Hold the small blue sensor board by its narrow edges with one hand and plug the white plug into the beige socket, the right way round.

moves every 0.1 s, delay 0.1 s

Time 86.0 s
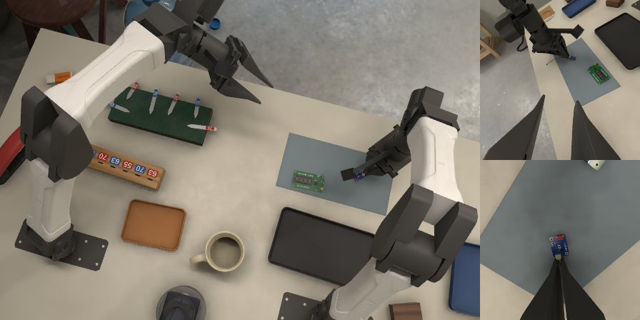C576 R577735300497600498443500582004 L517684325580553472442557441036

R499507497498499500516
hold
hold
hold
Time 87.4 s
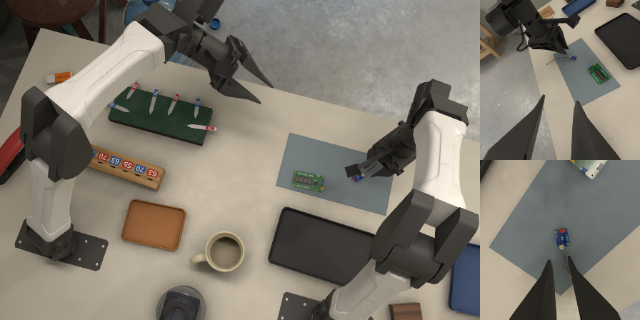C576 R576723299496600494443502582020 L517684325580553472442557441036

R501469501
R501481501
hold
hold
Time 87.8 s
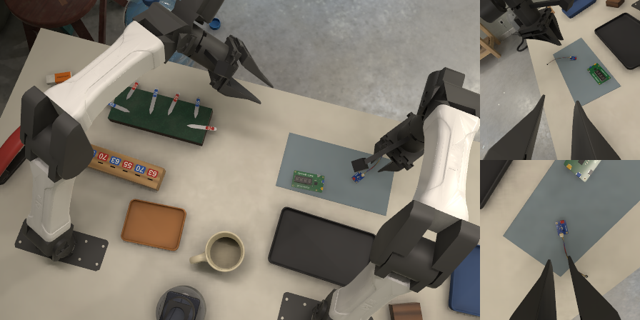C576 R576715299496600494443502582020 L517684325580553472442557441036

R501493501
hold
hold
hold
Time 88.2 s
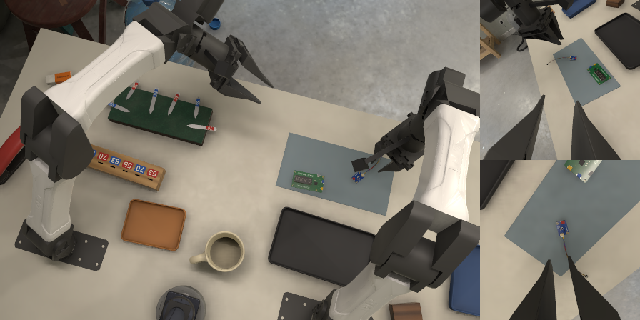C576 R576715298496600494443502582020 L517684325580553472442557441036

hold
hold
hold
hold
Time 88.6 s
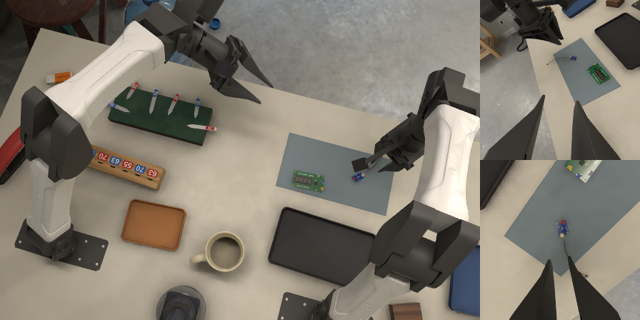C576 R576715298496600494443502582020 L517684325580553472442557441036

done
